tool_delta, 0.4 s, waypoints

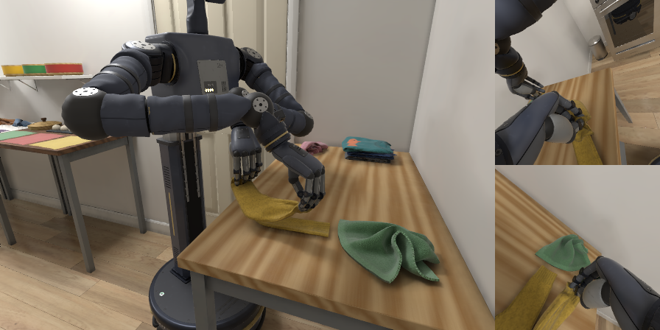R 119 270 541, 0 100 0, 92 0 -40, 0, tips 14 52 120, 23 54 125, 3 54 125, -13 49 122, -28 50 109. L -26 272 689, -1 100 0, -17 -1 99, 0, tips 18 -50 120, 24 -61 127, 3 -51 124, -12 -49 122, -27 -52 109. Base. Camera 1172, -1 32 95, 100 2 0

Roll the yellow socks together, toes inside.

R521506510502500502500t505518490i497483492m501492496r500500500l500500500 L485514509494500499500t501481489i496523490m501505497r500500500l500499500 B500500499
